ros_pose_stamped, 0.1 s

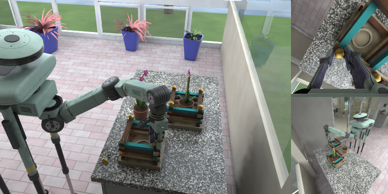R 778 -136 160, 0 0 -100, -57 82 0, 31. Base. Camera 854 -908 967, -13 80 -59, 99 16 0
pose: {position: {x: 0.7779, y: -0.1358, z: 0.1602}, orientation: {x: 0.298, y: -0.955, z: -0.001, w: 0.001}}
gripper: {position: 0.0311}
base: {forward: 0.0000, left: 0.0000, turn_left: 0.000}

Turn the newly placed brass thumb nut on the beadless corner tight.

pose: {position: {x: 0.7780, y: -0.1368, z: 0.1602}, orientation: {x: 0.520, y: -0.854, z: -0.001, w: 0.001}}
base: {forward: 0.0001, left: 0.0002, turn_left: 0.000}
